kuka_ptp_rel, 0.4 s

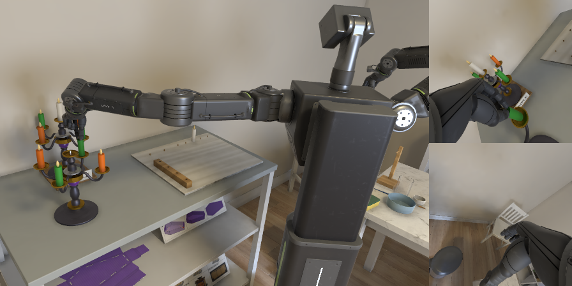R joints -9 128 15 118 99 -46 46, 482 -300 1184, 0 0 -100, 100 0 0, 81, tips 13 -10 103, 18 89 104, 3 90 105, -11 90 102, -24 88 86. L joints 86 122 -88 45 121 -65 -51, 58 818 1066, 0 0 -100, -85 -53 0, 1, tips 13 -31 104, 19 -44 105, 5 -45 105, -8 -34 54, -18 -33 49. Torso joints 769. Base. Camera -950 397 1543, 91 -3 -42, 1 -100 9

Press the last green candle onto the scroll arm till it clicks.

L: GRIP(0.0)
L: SET_thumb({thumb_x -1.0, thumb_y 3.1, thumb_z 0.5})
L: SET_index({index_x 0.6, index_y 1.2, index_z -0.2})
L: SET_ring({ring_x -0.9, ring_y 0.0, ring_z -2.8})
L: SET_little({little_x 0.9, little_y 0.0, little_z -0.9})
